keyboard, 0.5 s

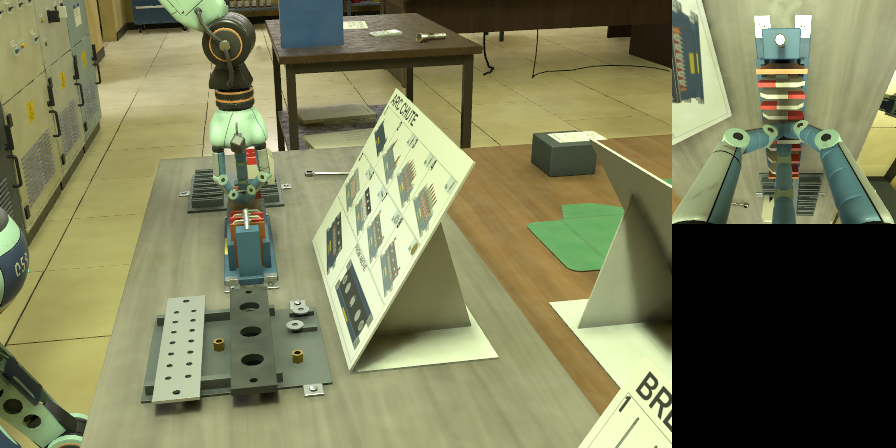R -164 419 1187, 1 100 4, -92 -1 39, 0, tips 0 -7 145, 5 2 145, -10 6 146. Base. Camera 530, -1 37 93, 100 3 0

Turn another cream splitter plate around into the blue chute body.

> f7 w1 z9 thumb 0 -18 8 index 22 12 14 middle -25 14 14
